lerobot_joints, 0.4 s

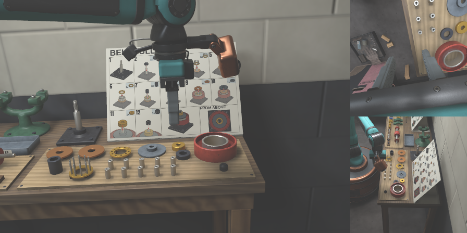R joints 18 4 93 0 83 29, 671 -194 174, -1 0 -100, 73 69 0, 50. Camera 195 -633 418, 69 63 -36, 66 -75 -5
{"j1.pos": 17.6, "j2.pos": 4.2, "j3.pos": 92.7, "j4.pos": -0.1, "j5.pos": 83.2, "j6.pos": 28.9, "grip.pos": 46}

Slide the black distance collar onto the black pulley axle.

{"j1.pos": 12.0, "j2.pos": 10.0, "j3.pos": 90.7, "j4.pos": 0.0, "j5.pos": 79.3, "j6.pos": 54.5, "grip.pos": 46}
